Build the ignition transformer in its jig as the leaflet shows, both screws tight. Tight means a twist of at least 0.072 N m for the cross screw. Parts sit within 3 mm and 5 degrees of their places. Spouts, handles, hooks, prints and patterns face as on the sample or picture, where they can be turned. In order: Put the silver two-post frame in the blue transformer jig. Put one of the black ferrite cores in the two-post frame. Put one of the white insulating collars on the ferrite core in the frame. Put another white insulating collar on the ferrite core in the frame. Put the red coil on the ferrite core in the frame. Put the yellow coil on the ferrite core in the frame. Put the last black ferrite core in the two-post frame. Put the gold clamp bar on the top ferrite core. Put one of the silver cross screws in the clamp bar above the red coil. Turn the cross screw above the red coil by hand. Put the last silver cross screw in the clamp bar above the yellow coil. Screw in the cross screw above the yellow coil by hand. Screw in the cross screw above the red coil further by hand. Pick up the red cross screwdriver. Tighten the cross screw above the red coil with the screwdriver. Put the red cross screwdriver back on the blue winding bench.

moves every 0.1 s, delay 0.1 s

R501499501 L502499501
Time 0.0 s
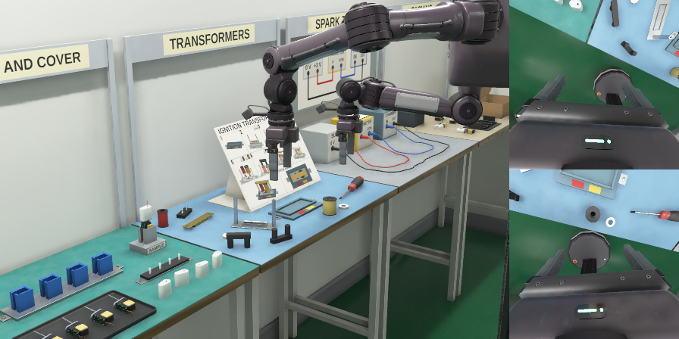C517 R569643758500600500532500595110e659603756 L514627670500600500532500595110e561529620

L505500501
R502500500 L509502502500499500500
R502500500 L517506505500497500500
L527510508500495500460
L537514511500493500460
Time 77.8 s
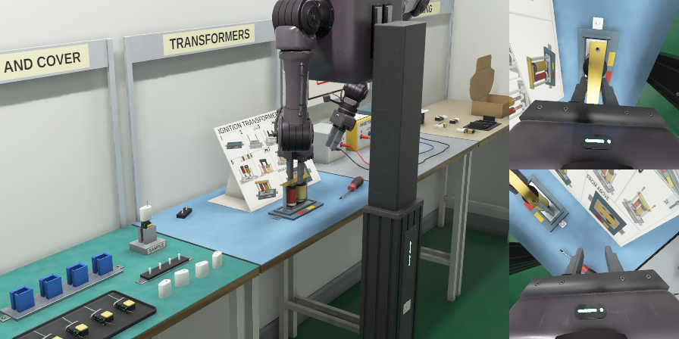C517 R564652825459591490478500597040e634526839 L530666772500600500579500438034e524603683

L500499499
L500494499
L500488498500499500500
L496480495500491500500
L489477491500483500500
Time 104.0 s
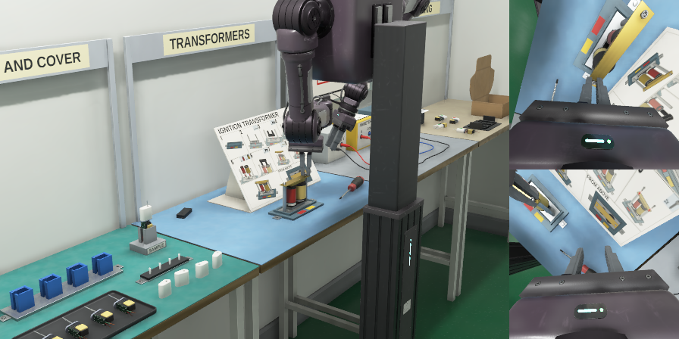C517 R564652825459591490478500597040e634526839 L539664784500600500402500518008e530602699

hold
hold
hold
L501498498
L501497498
L500497498
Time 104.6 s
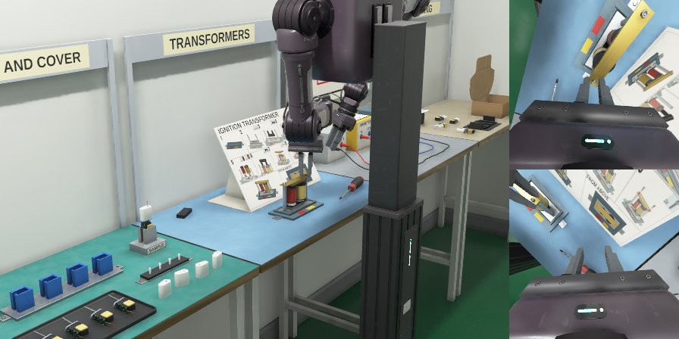C517 R564652825459591490478500597040e634526839 L539664784500600500402500518016e530602699

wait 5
L500500499500500500484
hold
hold
L500499498
hold
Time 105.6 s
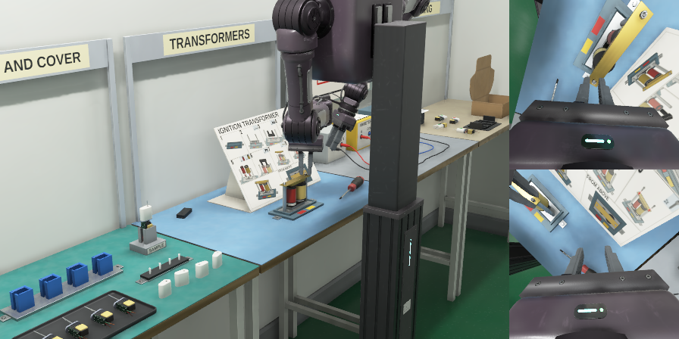C517 R564652825459591490478500597040e634526839 L539663784500600500402500518016e530602700

hold
L500499498500512500500
L500499498500533500500
L500499498500548500500
L500499498500553500500
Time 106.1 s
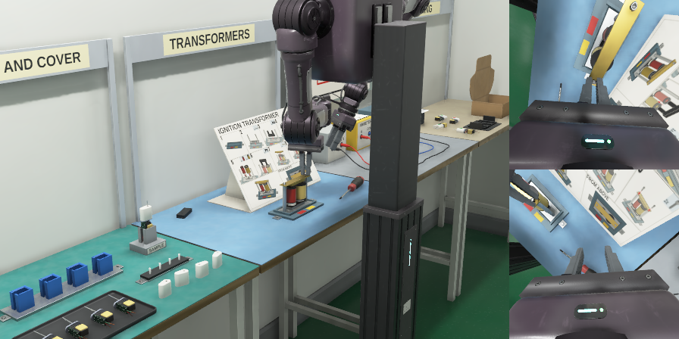C517 R564652825459591490478500597040e634526839 L539663784500600500408500540008e529602698

L500499498500554500500
L500499498500554500500
L500499498500553500500
L500499498500553500500
L500499498500553500500
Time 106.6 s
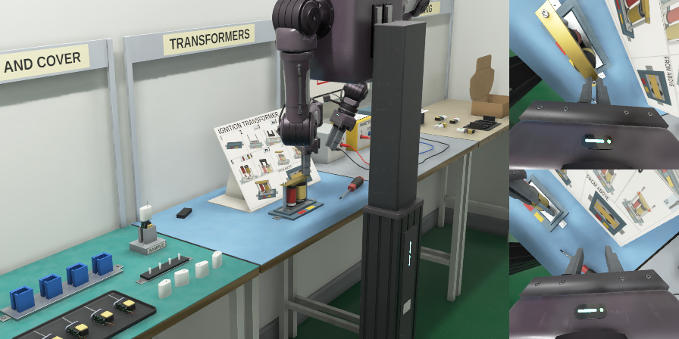C517 R564652825459591490478500597040e634526839 L539663784500600500485500599008e527603695

L500499498500553500500
L500499498500553500500
L500499498500553500500
L500499499500553500500
L500499499500552500500
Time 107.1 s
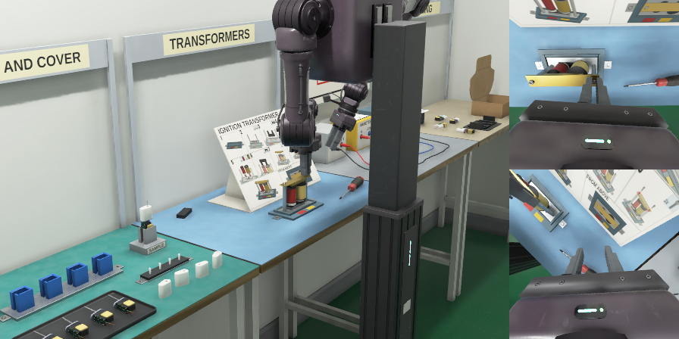C517 R564652825459591490478500597040e634526839 L539663784501600500576500565008e527603694

L500499499500552500500
L500499499500553500500
L500499499500553500500e496498513
L500499499500552500500
L500499499500552500500
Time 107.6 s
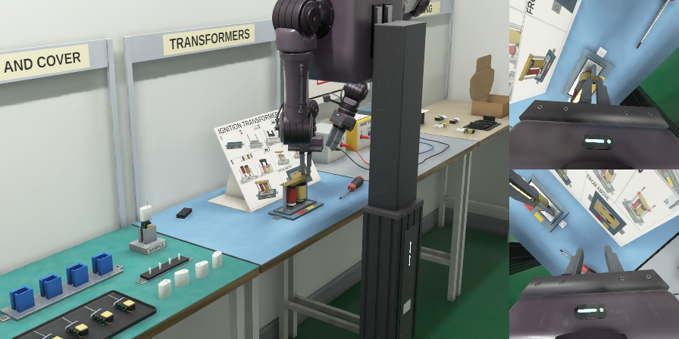C517 R564652825459591490478500597040e634526839 L539663784500600499596500471008e526602698

L500499499501553500500
L500499499501553500500
L500499499500553500500
L500499499500552500500e495498510
L500499499500552500500e497499505
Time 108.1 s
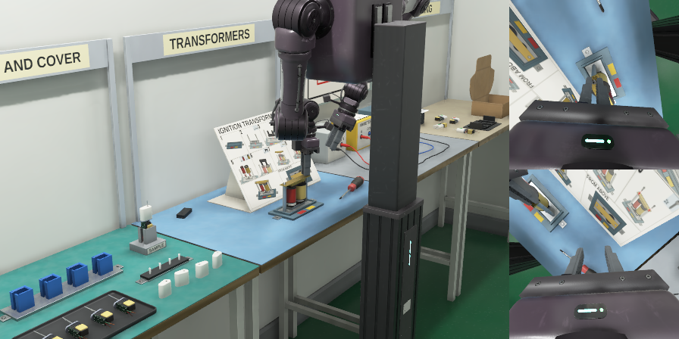C517 R564652825459591490478500597040e634526839 L539663784500600499526499403008e522601705

L500499498500553500500e498500503
L500499498500553500500e498500502
L500499499500553500500e498500502
L500499499500553500500e498500502
L500499498500552500500e498500501
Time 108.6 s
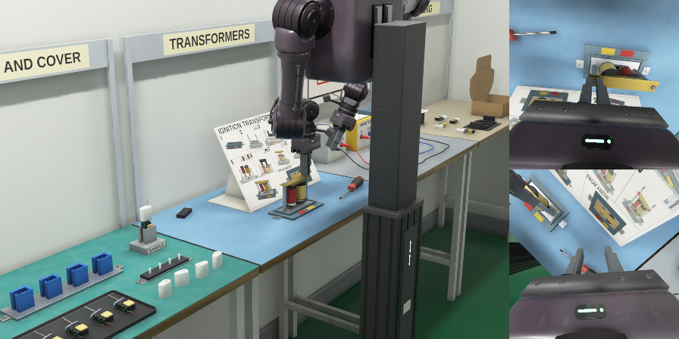C517 R564652825459591490478500597040e634526839 L539663784499600500432499427008e521601706

L500499499500553500500e499500500
L500499499500553500500e500500501
L500499498500553500500e498500503
L500499498500541499510e499500503
L500499498500519500507
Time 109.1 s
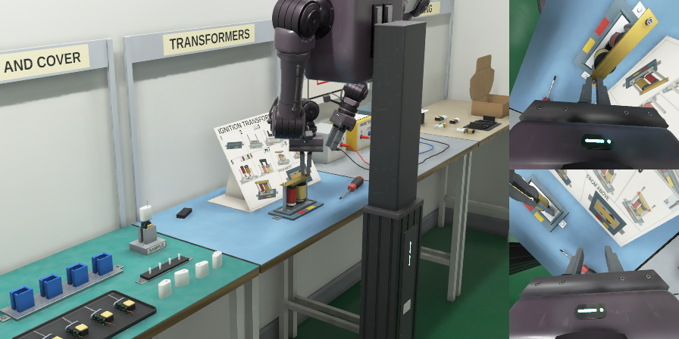C517 R564652825459591490478500597040e634526839 L539663784499600500402499518008e521601706

L500499498500505500500
hold
hold
hold
hold
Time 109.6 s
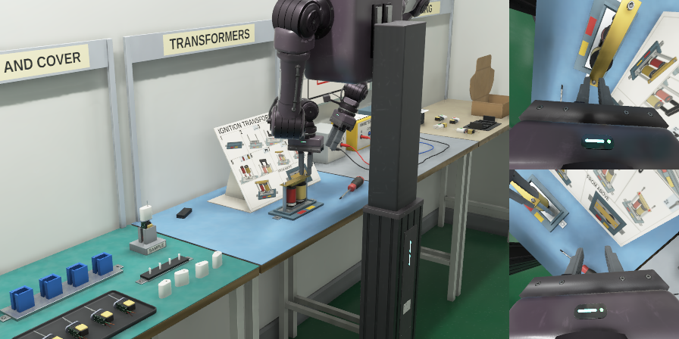C517 R563652825459591490478500597040e634526839 L539663784500600500406500535015e521600706

hold
L500500499500477500500
L500500499501455500500
L500499498501448500500
L500499498500448500500
L500499499500447500500
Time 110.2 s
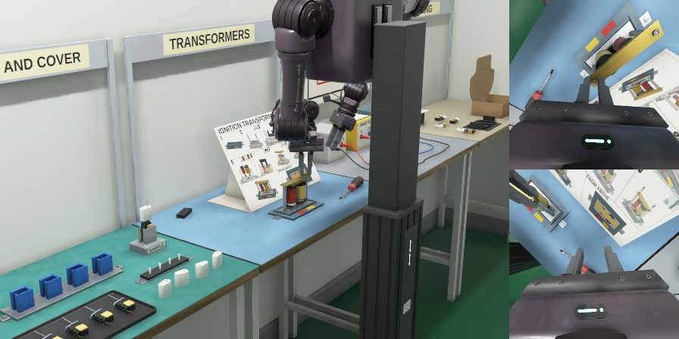C517 R563652825459591490478500597040e634526839 L539663784500600501402500482015e523602702

L500500499500447501500
L500500498500448501500
L500499498500448500500
L500499499501448500500
L500499499501448500500
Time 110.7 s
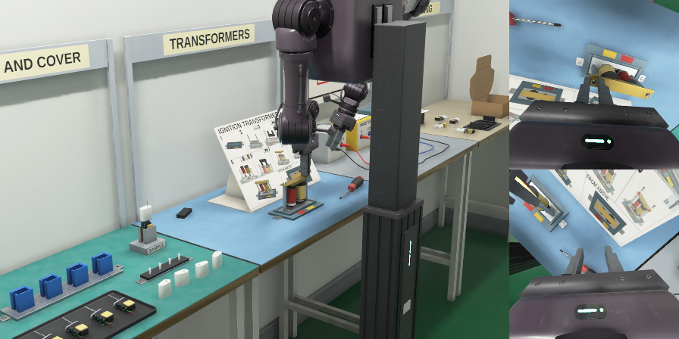C517 R564652825459591490478500597040e634526839 L539663784500600499463499407015e525603697

L501500498500447500500
L501500498500447500500
L500499499500448501500
L500499499500448501500
L500499499500448500500
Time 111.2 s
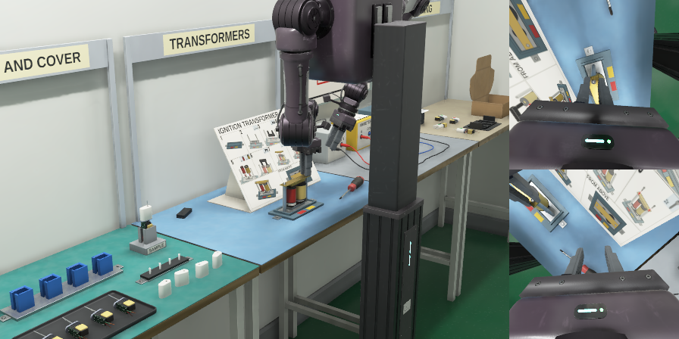C517 R564652825459591490478500597040e634526839 L539663784500600499559500419015e526603695

L500500499500447500500
L500500499500447500500
L500499499500448500500
L501499499500448500500
L500499499500448501500
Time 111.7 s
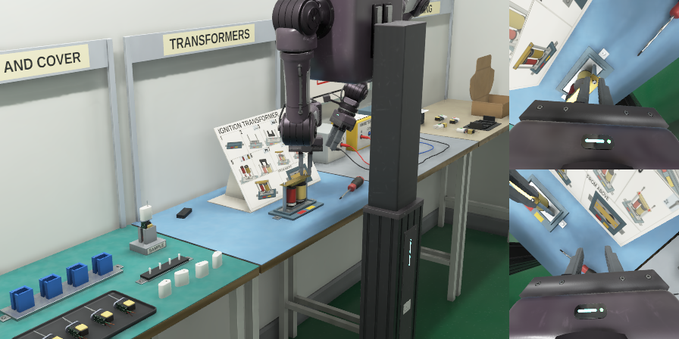C517 R564652825459591490478500597040e634526839 L539663784501600499600499507015e528603695

L500499499500448501500e506498512
L500500499500447500500
L500500498500447500500e505499507
L500499498500448500500e500500502
L500499498500448500500e500500501
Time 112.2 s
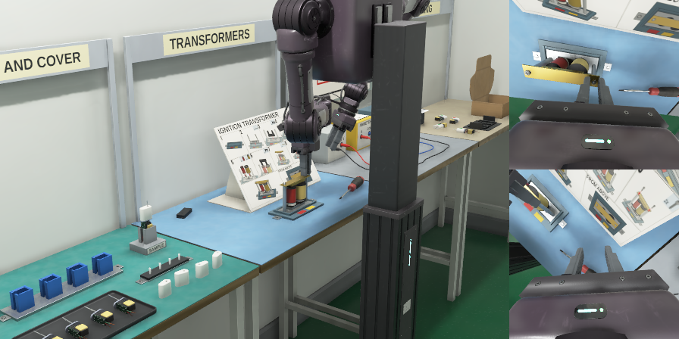C517 R564652825459591490478500597040e634526839 L539663784501600500547500588015e531602699

L500499498500447500500e500499501
L500500499500447501500e500499501
L500500499500447501500e500500502
L500499499500447500500e500500501
L500499499501447500500e501500502
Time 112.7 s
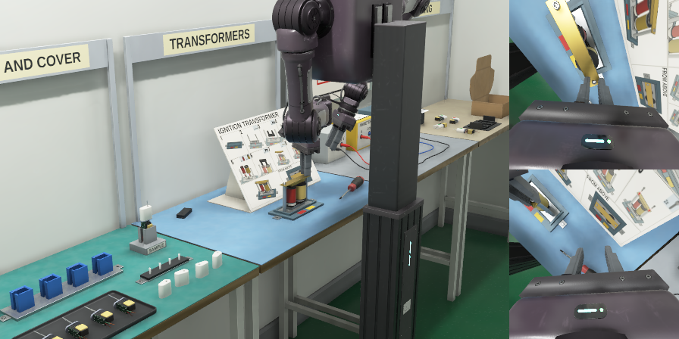C517 R563652825459591490478500597040e634526839 L539663784500600500451500587015e530602699

L500499498501447500500e501500502
L500499498500451500500e501500502
L500499499500469500500
hold
hold
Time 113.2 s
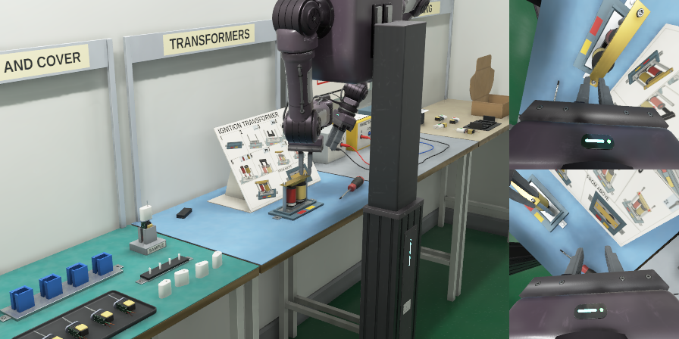C517 R563652825459591490478500597040e634526839 L539663784500600500402500519015e530602700

L500500499500500500485
hold
hold
hold
hold
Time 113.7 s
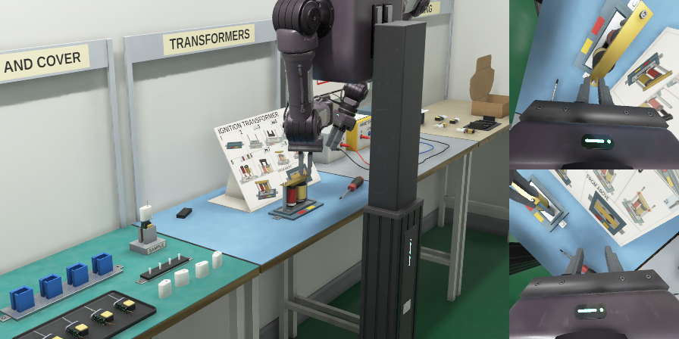C517 R564652825459591490478500597040e634526839 L539663784500600500402500518014e531602700

hold
L500499498500504500500
L500499498500523500500
L500499498500542500500
L500499498500551500500
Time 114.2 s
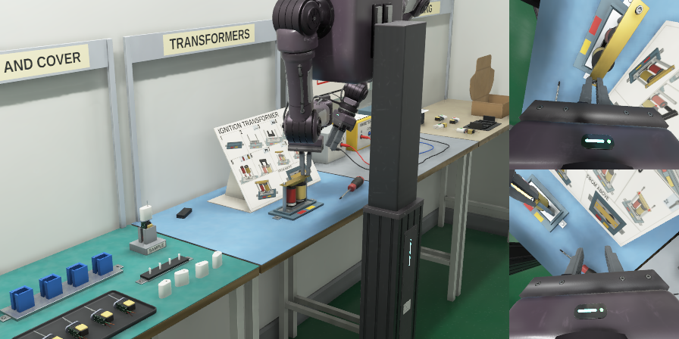C517 R564652825459591490478500597040e634526839 L539663784500600500405500532008e530602699

L500499498500553500500
L500499498500553500500
L500499498500553500500
L500499498500553500500
L500499498500553500500
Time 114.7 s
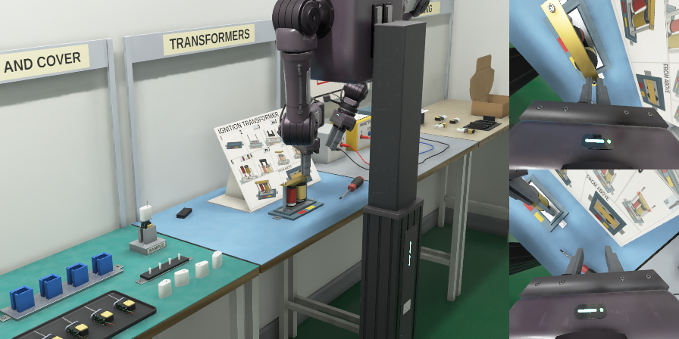C517 R564652825459591490478500597040e634526839 L539663784501600500475500597008e528603695

L500499498500553500500
L500499498500553500500
L500499498500552500500
L500499499500552500500
L500499499500553500500
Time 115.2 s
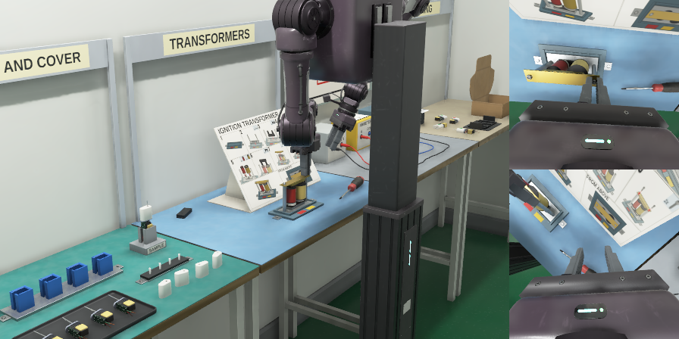C517 R564652825459591490478500597040e634526839 L539663784501600500569500572008e527603694

L500499499500553500500
L500499499500553500500
L500499499500552500500
L500499499501552500500
L500499499501553500500e495498514
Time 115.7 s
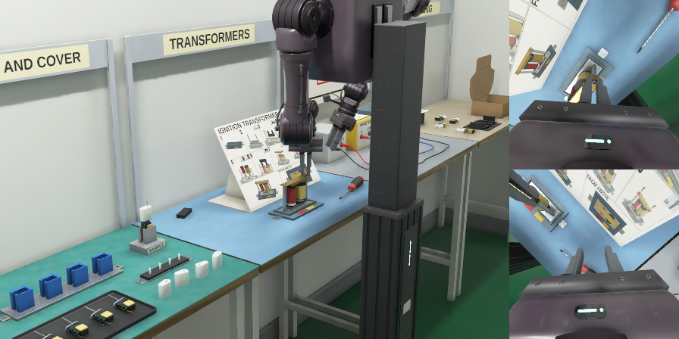C517 R564652825459591490478500597040e634526839 L539663784500600499598499480008e526602697

L500499499500553500500
L500499499500552500500
L500499499500553500500
L500499499500553500500
L500499499501553500500e492497510
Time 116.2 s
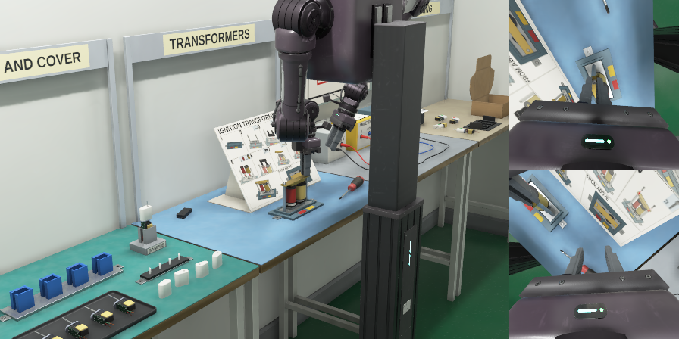C517 R563652825459591490478500597040e634526839 L539663784500600499535499406008e523601704

L500499499501552500500e494498504
L500499498501552500500e497499502
L500499498500553501500e498500501
L500499499500553501500e500500500
L500499499500553500500e499499502
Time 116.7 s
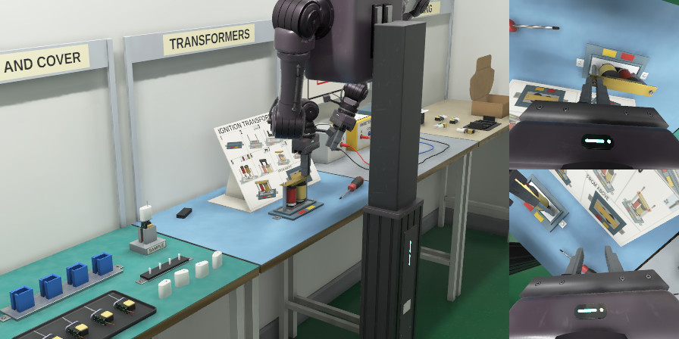C517 R564652825459591490478500597040e634526839 L539663784499600500440500420008e521601706

L500499499500553500500e498499503
L500499499500553500500e499500502
L500499499500553500500e500500501
L500499499500549500510e501500500
L500499499500530500507
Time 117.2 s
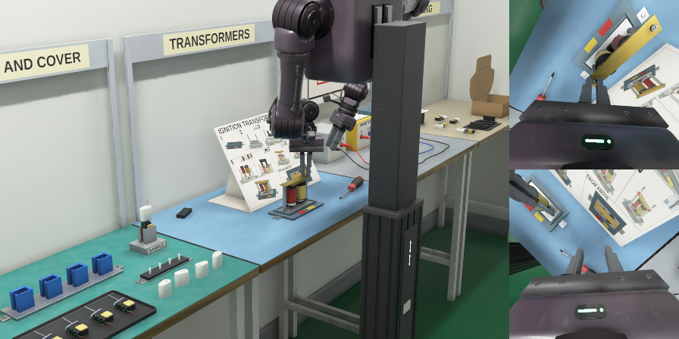C517 R564652825459591490478500597040e634526839 L539663784499600500400499509008e521601706

L500499498500511500500
hold
hold
hold
hold
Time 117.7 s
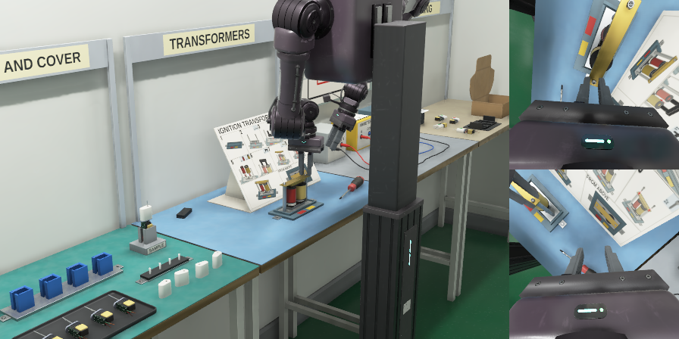C517 R563652825459591490478500597040e634526839 L539663784500600500407499536015e521601706

hold
L500500499500477500500
L500500499500455500500
L500499498501448500500
L500499498501447500500
L501499499500447500500
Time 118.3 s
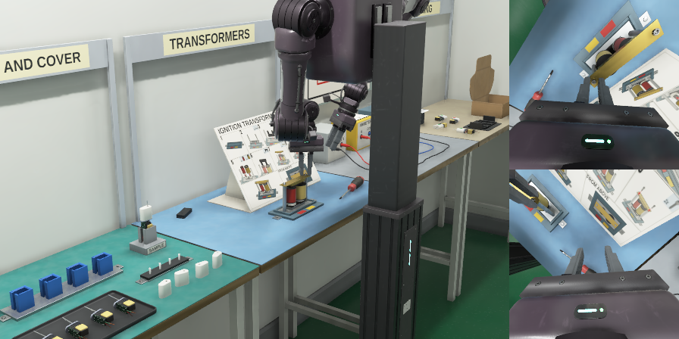C517 R564652825459591490478500597040e634526839 L539663784500600500402500483015e523602702

L500500499500448500500
L500500499500448500500
L500500498500448500500
L500499498500447501500
L500499499501447501500
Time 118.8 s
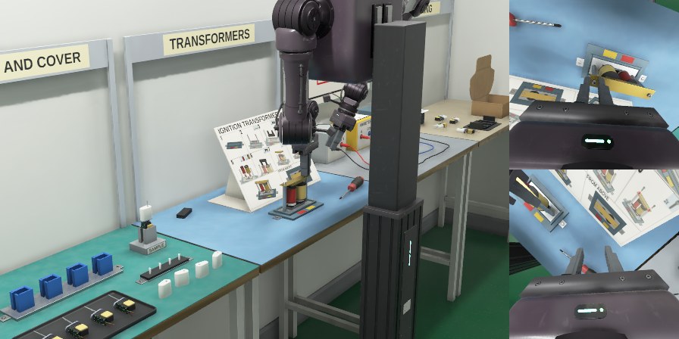C517 R564652825459591490478500597040e634526839 L539664784500600499462499407015e526603697

L501499499501448500500
L500499498500448500500
L500499499500448500500
L500500499500448500500
L500500499500448500500
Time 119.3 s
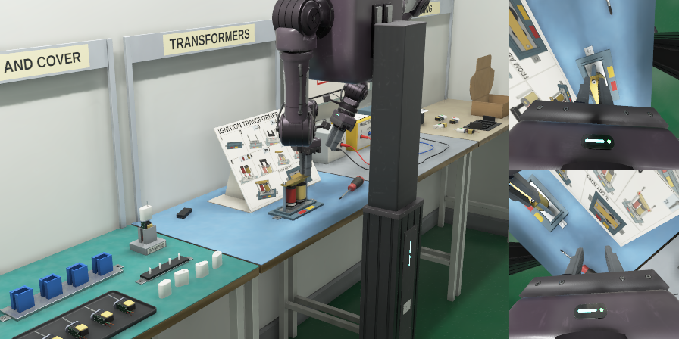C517 R564652825459591490478500597040e634526839 L539663784500600499558499419015e526603694

L500499499500447501500
L501499499500447501500
L500499499500448500500
L500500499500448500500
L500500498500447500500e507498510
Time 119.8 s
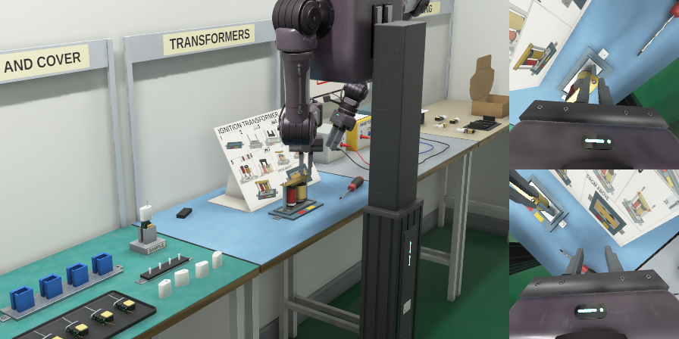C517 R564652825459591490478500597040e634526839 L539663784500600499600500506015e528603696

L500499499500447500500
L501499499500448500500
L500499499500448501500e502500505
L500499498500447501500e500500502
L499500498500448500500e500500501
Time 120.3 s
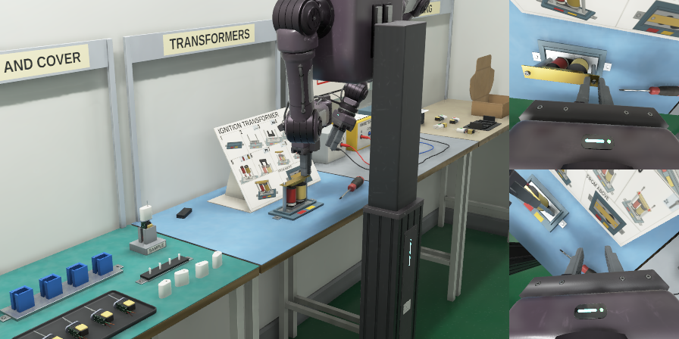C517 R564652825459591490478500597040e634526839 L539663784501600500548500588015e531602699

L500500499500448500500e501500501
L500499499500447500500e501500501
L500499499501447500500e501500501
L500499499501447500500e501500501
L500499498500447500500e500500501
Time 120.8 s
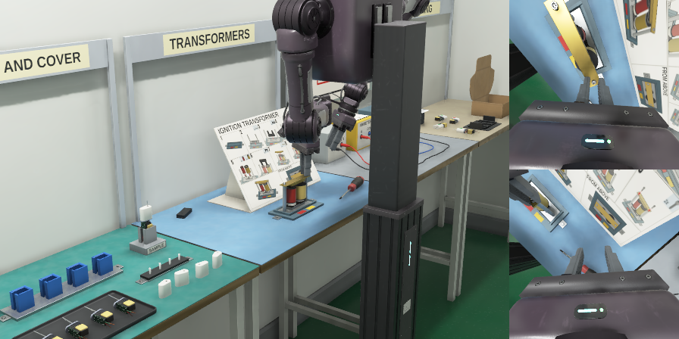C517 R564652825459591490478500597040e634526839 L539663784500600500452500588015e531602699

L500499498500447500500e500499502
L500500499500451500500e500500503
L500500499500469500500
hold
hold
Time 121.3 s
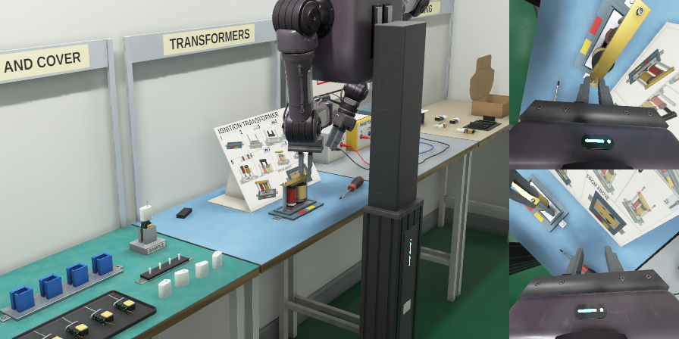C517 R564652825459591490478500597040e634526839 L539664784500600500402500520015e530602700

L501499499500500500485
hold
hold
hold
hold
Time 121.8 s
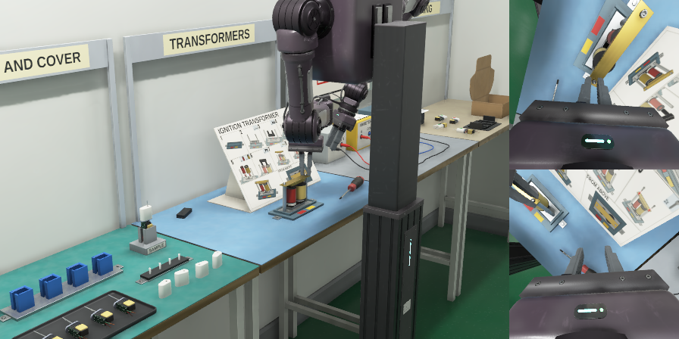C517 R564652825459591490478500597040e634526839 L539663784500600500402500519008e531602700

hold
L500500498500504500500
L500500498500522500500
L500500498500542500500
L500500498501551500500
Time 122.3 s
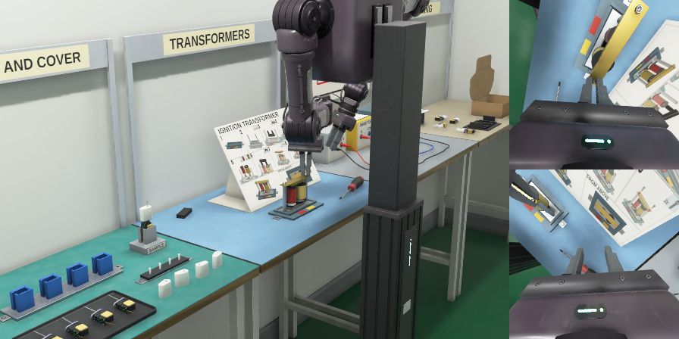C517 R564652825459591490478500597040e634526839 L539663784500600500406500533007e530602699

L500500498500553500500
L500500498500554500500
L500500498500553500500
L500500499500552500500
L500500499500553500500
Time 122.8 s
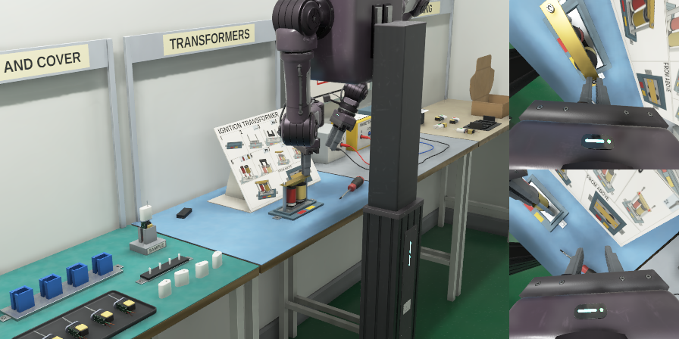C517 R564652825459591490478500597040e634526839 L539663784501600500476500597007e528603695

L500500499500553500500
L500500499500553500500
L500500499501553500500
L500500499501552500500
L500500499500552500500
